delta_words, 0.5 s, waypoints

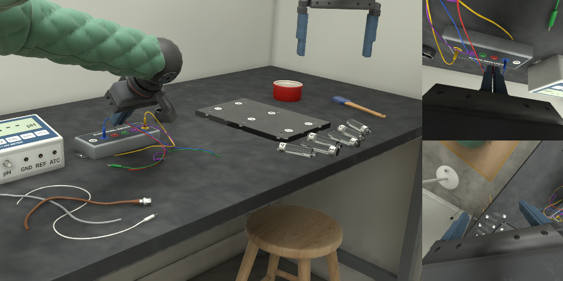R 228 173 993, 0 100 0, -100 0 -8, 110. L -189 371 1152, -47 73 49, -72 0 -70, 5. Camera 444, 1 34 94, 100 -4 0

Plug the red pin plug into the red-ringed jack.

R away 1 L right 0 close 4
